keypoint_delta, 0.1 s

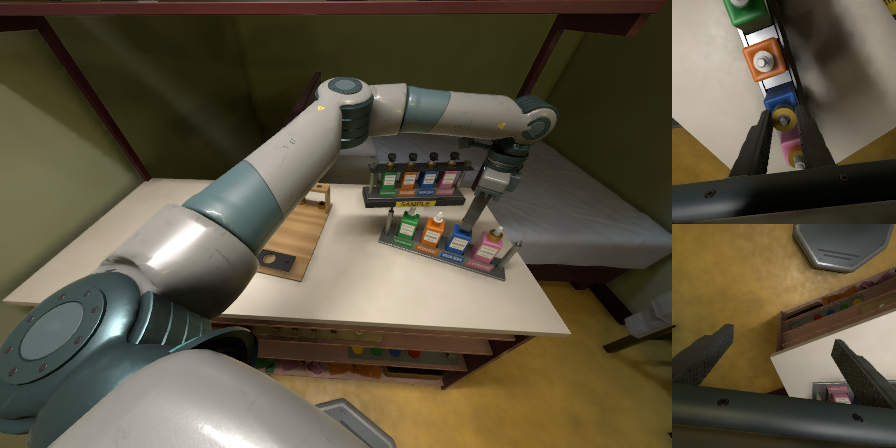R 448 296 77, 0 100 0, -83 0 56, 128. L 351 412 432, 0 100 0, 56 0 83, 30. Base. Head 34 44. Camera 554, 0 70 72, 100 0 0

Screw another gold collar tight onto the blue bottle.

R500500500 L500503499494500493505500509 B500500500
